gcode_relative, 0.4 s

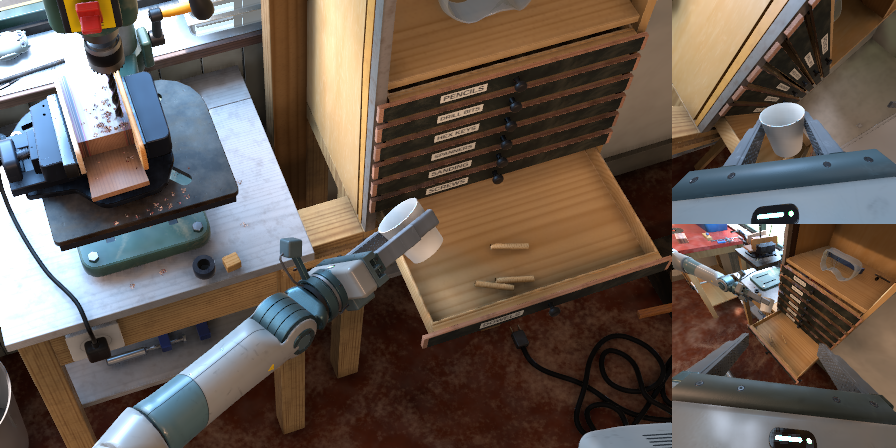R 447 -379 398, 57 52 -64, 68 -74 1, 128. L 661 -62 150, 42 -90 -11, -50 -33 80, 67. Camera -92 366 1519, 49 -20 -85, -34 -94 2

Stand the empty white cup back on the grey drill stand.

T1 G91 G1 X0.1 Y0.1 Z0.0
T2 G91 G1 X27.4 Y48.1 Z-24.0 A2.2 B-14.0 C6.1 S65.8
